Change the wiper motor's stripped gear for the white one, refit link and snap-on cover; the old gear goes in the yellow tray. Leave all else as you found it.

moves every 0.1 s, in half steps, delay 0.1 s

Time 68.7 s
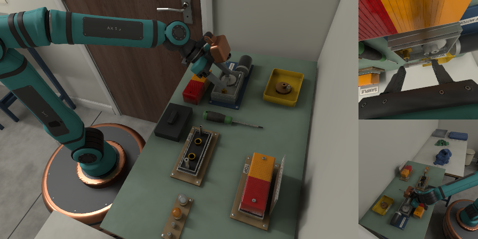C551 R520655411569566471539500592062

hold
R499510498
hold
hold
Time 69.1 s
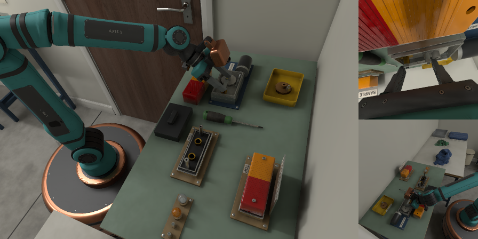C551 R519658411570565471539500592062

R497500499499500503511
hold
hold
R498496501500500500500
R498494501
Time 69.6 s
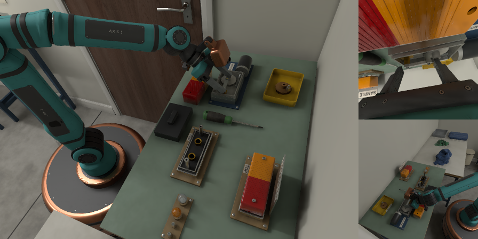C551 R519658411569566471539500592073

R497476497
R488458492
R460452476500500500503
R429458458
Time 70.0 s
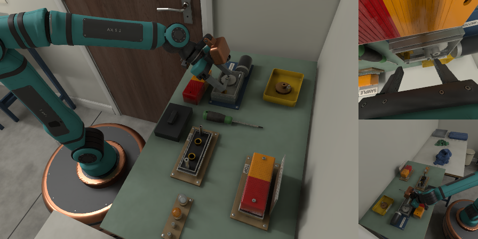C551 R519655410569566471539500592075

R403474443499502498500
R391488435
R387500432
R387506432500502500500
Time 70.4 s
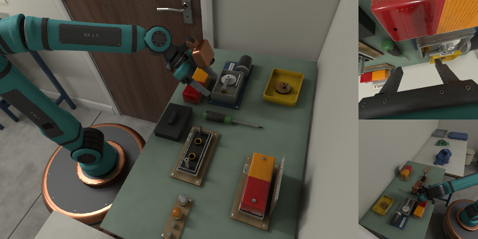C551 R503651401570565470539500592076

R385508433
R385508433
R389510434500502500500
R398514439
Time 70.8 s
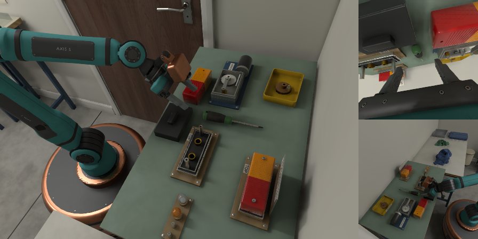C551 R485652390570565470540500592076

R421520453
R443522468
R469516483
R486510493
